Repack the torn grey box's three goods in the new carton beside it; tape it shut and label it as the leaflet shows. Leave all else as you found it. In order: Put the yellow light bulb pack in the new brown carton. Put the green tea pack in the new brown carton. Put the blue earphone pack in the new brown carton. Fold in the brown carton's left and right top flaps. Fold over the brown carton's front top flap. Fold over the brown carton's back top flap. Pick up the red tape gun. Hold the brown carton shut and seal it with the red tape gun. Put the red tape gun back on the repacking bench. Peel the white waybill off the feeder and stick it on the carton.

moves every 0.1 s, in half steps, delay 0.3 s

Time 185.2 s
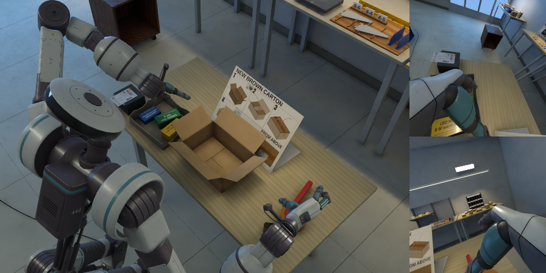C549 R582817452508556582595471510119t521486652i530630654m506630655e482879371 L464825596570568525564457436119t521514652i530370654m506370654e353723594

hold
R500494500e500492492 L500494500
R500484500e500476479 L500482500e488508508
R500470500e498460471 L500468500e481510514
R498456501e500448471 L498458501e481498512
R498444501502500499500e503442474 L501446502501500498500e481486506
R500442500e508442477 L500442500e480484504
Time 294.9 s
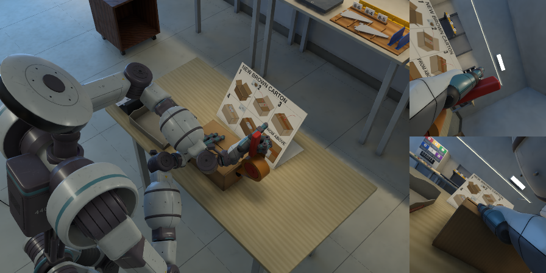C549 R492861530541588522570454555034t567629592i537678619m506690626e457857392 L558796488584478451450501414000t583381597i532444595m507441588e427777566

L497472505506500507500e499468513
Rt500500501i500497504 L498468507506498505500e501470510
L498470509503496503500e500476508
L498478509501496502500e499484504
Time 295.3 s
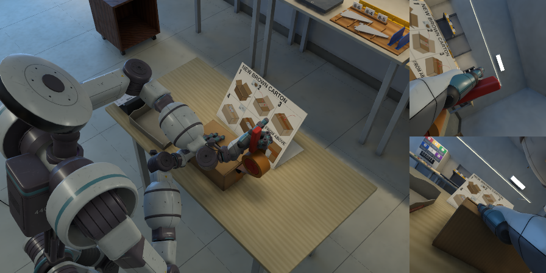C549 R492861530541588522570454555034t567629592i537678619m506690626e457857392 L557789488584478451450501414000t583381597i532444595m507441589e426774568

Rt498500500 L498482507500496500500e501492502
R504512499t499500500 L500482506499494498500i500501495m501499495e502498499
L500484506499494496500e503502497
Rt498500501i501497504 L502482506496494495500e505502494
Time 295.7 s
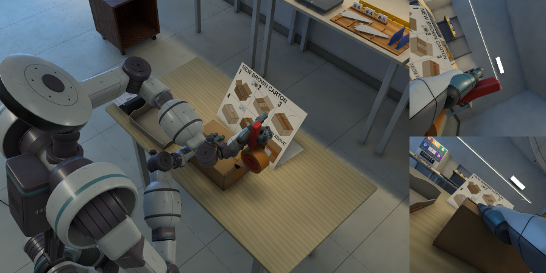C549 R491861530542588522570454555034t567630592i537678619m506690626e456857392 L557784490585476453452500412000t583381597i531445595m507442587e426771568

L500484508494496495500m500499495e505504494
Ri501496504 L498484507494496495500i500501495e503506495
Ri501498502 L496486509494494495500e501508498
L493486510496496495500e496506501
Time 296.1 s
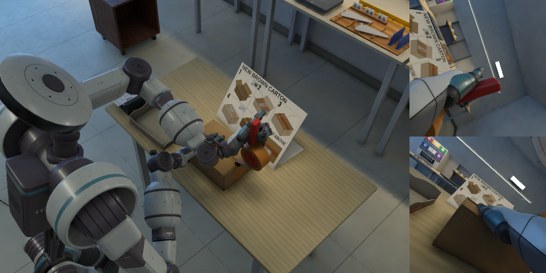C549 R492861530542588522570454555034t566630592i537678619m506690626e457857392 L557780491586471458456500410000t583382598i531445595m507442587e427772568

Ri501496504 L486490517496500495500e488504508
L481490520494500495500e482502511
L479494521494500495500m500499495e482504511
L480494518496502495500e482504511
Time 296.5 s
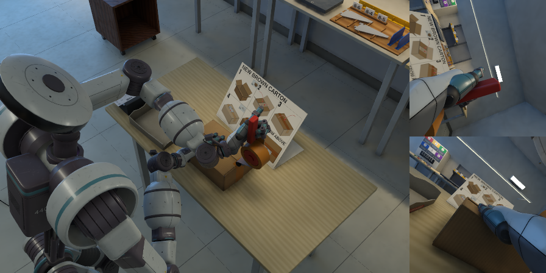C549 R492861530541588522570454555033t565630592i538678619m506690626e456857392 L555777493586466461458499409000t583382598i531446594m507443586e427774568

L484496517496502495500e482504509
L489496512e489502505
Le496498501
hold
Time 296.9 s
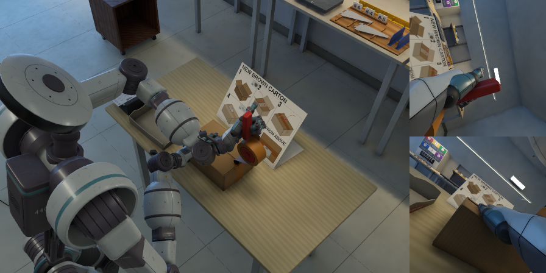C549 R492861530542588522570454555033t565630592i538678619m506690626e456857392 L550775497584460462458497409000t583382598i531446594m507443586e422775570

L502498501500500500500
Ri501496505 L502500501
Rt499500500
L502504499
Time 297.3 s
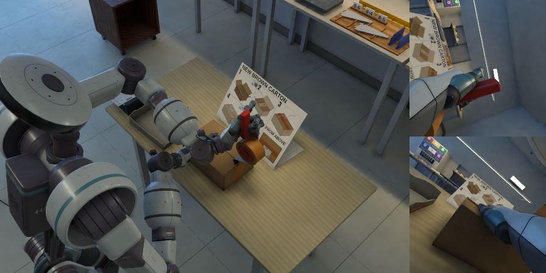C549 R492861530542588522570454555033t565630592i538677619m506690626e457857392 L549775498583459462458497409000t583382598i531446594m507443586e421775571

L502508501
L501512502
Ri500496505 L501510502
L501512502e504502499
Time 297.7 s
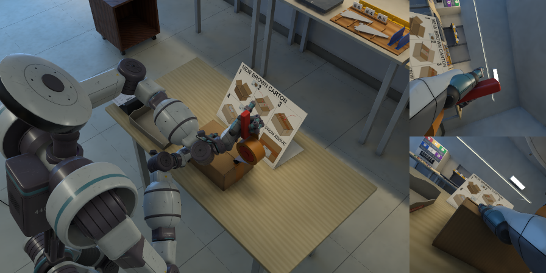C549 R492861530542588522570454554033t564630592i538678619m506690626e457857392 L549775498583459462458497409000t583382598i531446594m507443586e421775571

L502510499e504500499
Ri500497503 L502510499e501504498
L501510502e499504498
L501514502e499504498
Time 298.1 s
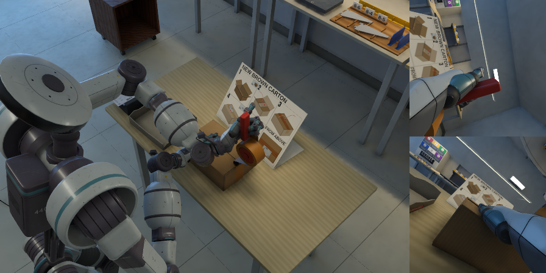C549 R492861530542588522570454554033t564630591i538678619m506690626e457857392 L549778498583459463458497409000t583382598i531446594m507443586e421777571

Ri500497503 L501514502e499506498
L501498502
Ri500497502
Ri500498502
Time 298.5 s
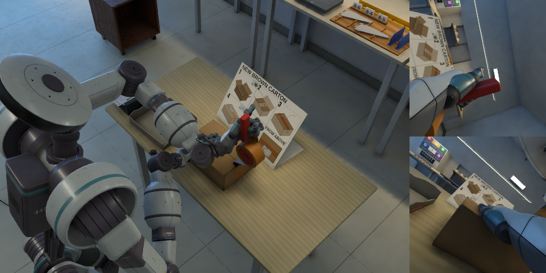C549 R492861530541589521570454555032t564630591i538676621m506690626e457857392 L549779498583459462458497409000t584382598i531446594m507443586e421777570

hold
hold
hold
L497500505498500499500
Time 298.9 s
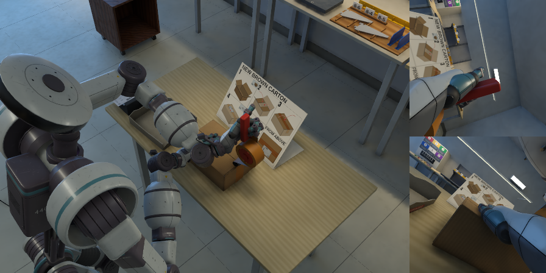C549 R492861530541589522570454555032t564630591i538676620m506690626e457857392 L549779499583459462458497409000t584382598i531446594m507443586e420778570

L492500509495500497500
Ri499499501 L487500512495500497500
L482500516495502497500
L479500523494502495500e479502512
L479500527494500495500e477502513
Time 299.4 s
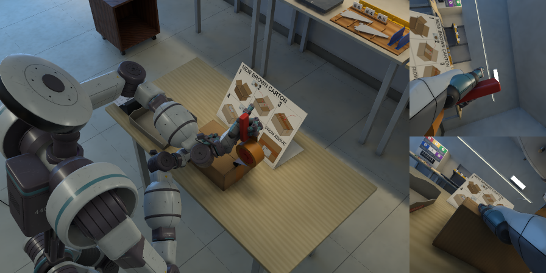C549 R492861530541589521570454555032t564630591i538676620m506690626e457857392 L548779499582457463458496409000t584382598i531446594m507443586e420779571

L479500527494500495500e477502513
R501510498i500499501 L479500527494502495500e475504514
R495502491499500496500 L477500528494502495500e473504514
R486496481500500492500 L477500528494500495500e475504514
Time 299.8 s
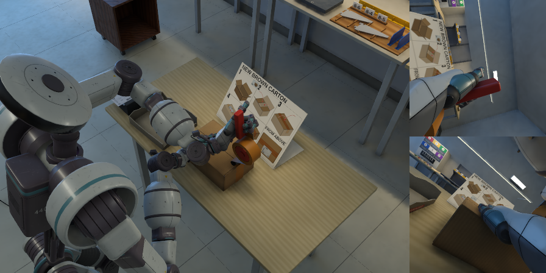C549 R492861530541589521570454555032t564630591i537676620m506690626e457857392 L543778504581453464457494410000t584382598i531446594m507443586e414779574

R481500470504498486500 L477500528496500495500e474502512
R477510465510496483500t501500501i500501499 L478500525496502493500e474502512
R477514463511496480500t504499500 L479500523e476502509
R477520463509496481500t504499501 L481502520497500497500e479502508
